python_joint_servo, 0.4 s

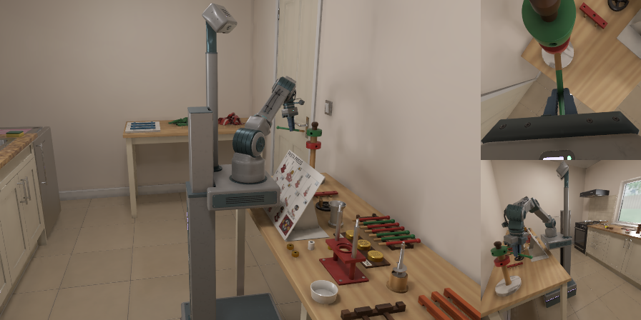R joints -44 55 35 55 -39 84 -60, 434 537 291, 14 -16 -98, -72 -69 1, 11. Torso joints 608. Base. Camera -288 -1566 760, 19 94 -29, 98 -19 1
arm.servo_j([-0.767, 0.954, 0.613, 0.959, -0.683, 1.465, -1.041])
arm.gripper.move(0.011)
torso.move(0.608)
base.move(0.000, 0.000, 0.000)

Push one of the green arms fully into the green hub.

arm.servo_j([-0.772, 0.968, 0.611, 0.928, -0.690, 1.472, -1.063])
arm.gripper.move(0.000)
